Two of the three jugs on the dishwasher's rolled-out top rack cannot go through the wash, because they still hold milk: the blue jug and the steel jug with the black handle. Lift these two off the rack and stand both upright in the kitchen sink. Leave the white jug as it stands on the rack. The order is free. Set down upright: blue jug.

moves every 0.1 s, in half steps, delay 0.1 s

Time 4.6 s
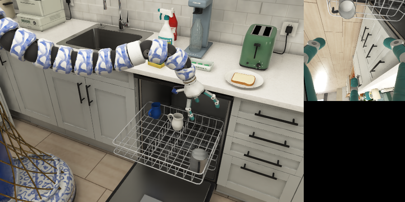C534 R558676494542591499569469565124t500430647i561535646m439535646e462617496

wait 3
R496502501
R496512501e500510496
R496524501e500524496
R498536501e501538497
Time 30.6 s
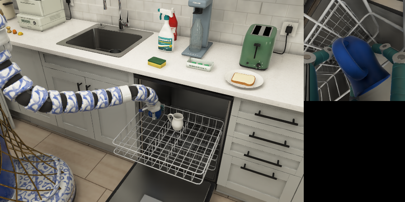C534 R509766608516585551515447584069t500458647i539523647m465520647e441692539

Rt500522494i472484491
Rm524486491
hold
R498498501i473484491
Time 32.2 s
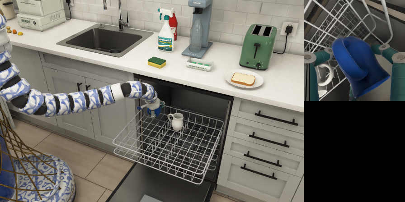C534 R507751594516584551515447583067t500459646i538523646m466519646e431692541

R498488494
R497494499i474483492m525488491
hold
hold
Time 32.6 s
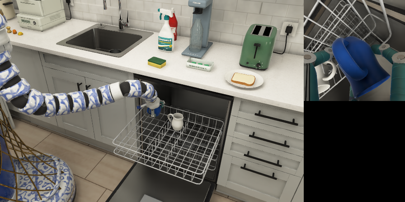C534 R507749593516585551515447584067t500459646i538522646m466519646e431691541

hold
hold
hold
R499496503
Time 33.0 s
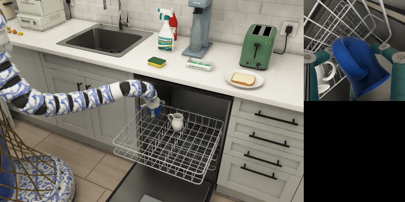C534 R507749593516585551515447584067t500459646i539522646m466520646e431691541

hold
hold
hold
R497486493
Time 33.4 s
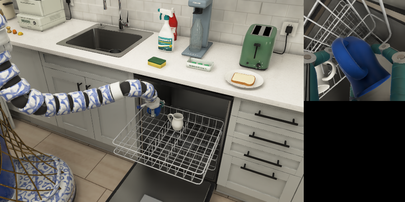C534 R507749593516585551515447584067t500459646i539522646m466520646e431691541

R497474482500502500500i472484491m524486491
R501456463
R506442447
R515424426500504500500
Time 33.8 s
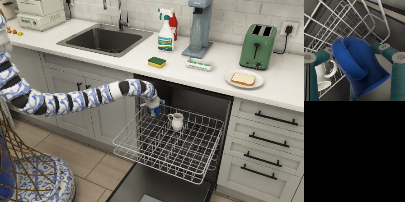C534 R507745590516585551516447583067t500459646i539522646m466519646e431690541

R523412412
R533402406499506503500
R540396402499506503500e551438436
R545392404499508503500e556434432
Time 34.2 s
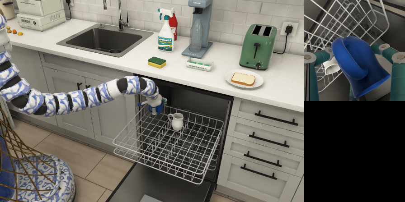C534 R510733578517585550517447583067t500459646i539522646m466519646e433686537

R544390407499508503500e555426426
R544388411501508502500
R541382414501508502500
R537376422501508502500
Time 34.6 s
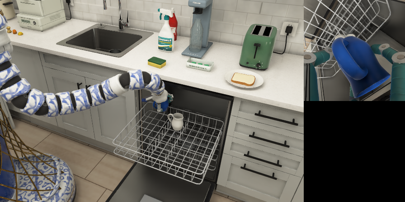C534 R519714561519585549522448582067t500459646i538522646m466519646e444672523

R535372429501508502500
R533366439501508502500
R529362451501508502500
R522356466500508500500e537392427
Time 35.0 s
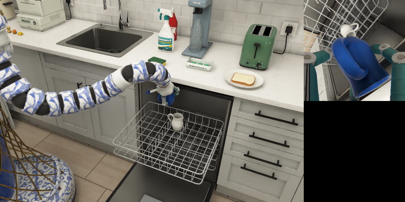C534 R524697551520585549526448581067t500459646i538522646m466519646e450662514

R515352484500508500500e533386434
R502354512e525386452
R492362537e522394473
R483374568e516406503
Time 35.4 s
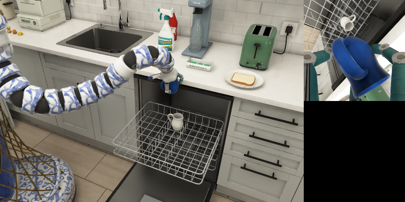C534 R528672548521585547530448580067t500459646i538522646m466519646e456640503

R473392593e511418528
R466412613500498500500
R461428624500496500500
R457442629
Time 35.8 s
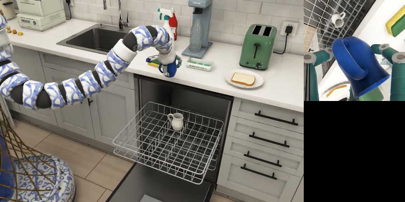C534 R524655563521586547530448580067t500459646i538522646m466519646e457627510

R452454633502496499500
R447466637502496499500
R444474636502494499500e481474573
R441484638
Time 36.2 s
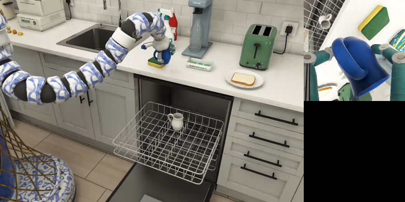C534 R517648584520586548528448581067t500459646i538522646m466519646e455622522

R438490636500494500500
R435496635500494500500
R432500632500494500500
R430500631501494497500
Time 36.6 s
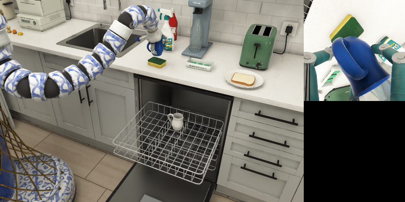C534 R507647606518586548526449582067t500459646i538522646m466519646e451619535

R425500631501494497500
R424504629501494497500t501521494m524488491
R422508628500494500500
R419510625500494500500
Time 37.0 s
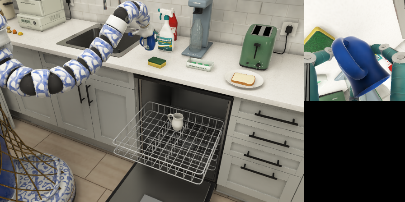C534 R496648627517585549522448582067t500459646i538522646m466519646e445617548

R416510623500494500500
R413510622502494499500
R410514619500494500500
R407518616500494500500e452506584
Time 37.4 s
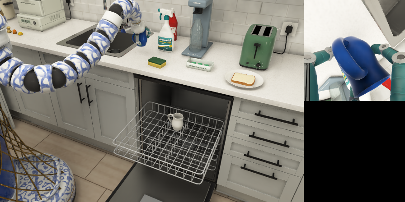C534 R482650646516585550520448583067t500459646i539522646m466519646e439616561

R406522614
R404522613502496499500
R403524611502496499500m523487492
R400528608
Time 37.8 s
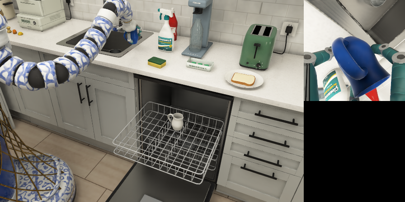C534 R468654665514586550518448584067t500459646i539522646m466519646e431616575

R398532604500496500500
R397536601
R396538599
R395540595502498499500t501521494i471484490
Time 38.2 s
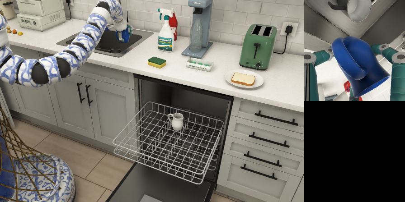C534 R452660682513586550516448584067t500459646i538522646m466519646e422616587

R397544594
R395548591
R394550587
R393554585
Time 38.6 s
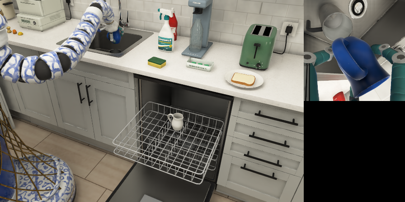C534 R437667695512585550515448584067t500459646i538522646m466519646e414617596

R393562580
R395566578
R394568576
R398578570500502500500
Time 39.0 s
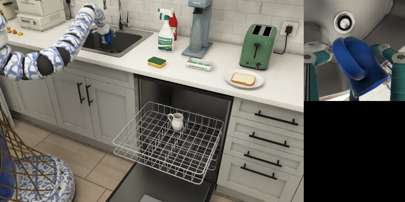C534 R418677711513585551515448584067t500459646i538522646m466519646e400619610

R401580567
R412586555t501521494i472483490m523489492
R430584546499504498500
R449576530e456544538
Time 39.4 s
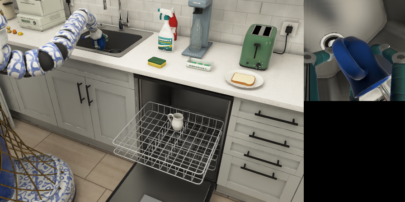C534 R403691721513585551516448584067t500459646i538522646m466519646e389623621

R468570516
R485562506t501521494i473484491
R494556500
R499542498
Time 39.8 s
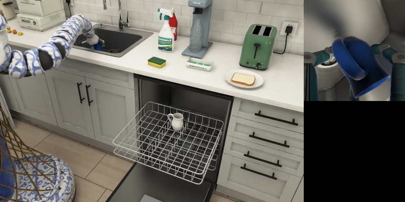C534 R398703725514586550517448584067t500459646i538522646m466519646e385629624

R499530498
R499522498
R499518498
Re503528497
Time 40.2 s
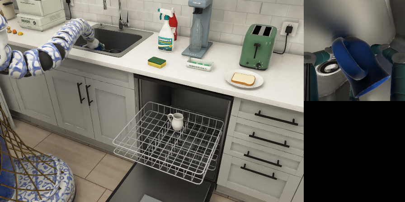C534 R397708725514586550517448584067t500459646i538522646m466519646e385632625

hold
hold
hold
hold
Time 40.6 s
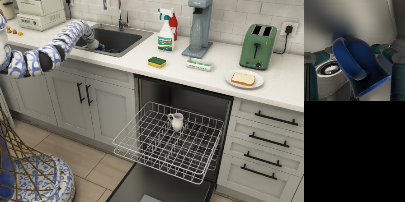C534 R397709725514585550517448584067t500459646i538522646m466520646e385634624

R500500500t501515496i480488494m517490495
R500496500t500505499i493496499m506497499
Rt500499500i501500500m499501500
R499496498t500497500i502501500m497502500
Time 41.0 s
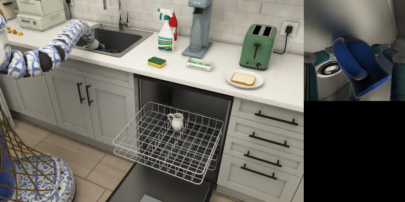C534 R398709725514585550517448584069t500458646i539523646m466520646e385635624

Rt500496500i504503500m496502500
Rt500486500i511507500m486508500
Rt500488500m488507500
Ri505503500m491505500
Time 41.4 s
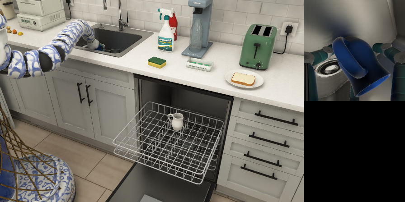C534 R398709725514585550517448584087t500449646i547527647m457525647e385634624

Rt500498500
R499496498i498499500
R496488495
R494474489
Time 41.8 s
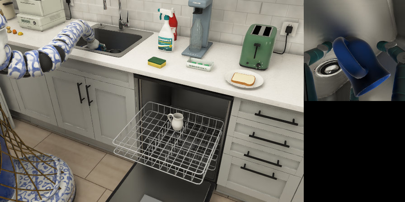C534 R398709725514585550517448584096t500444646i549528647m452528647e385634624

R490454480
R489436472
R487422466
R487416466
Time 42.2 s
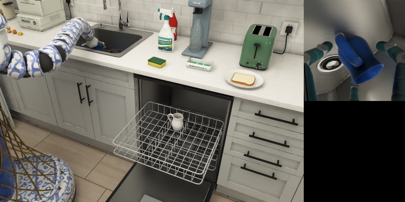C534 R397701721514585550517448584095t500444646i549528647m452528647e386630619

R488422473
R490434480
R493444486
R496452489
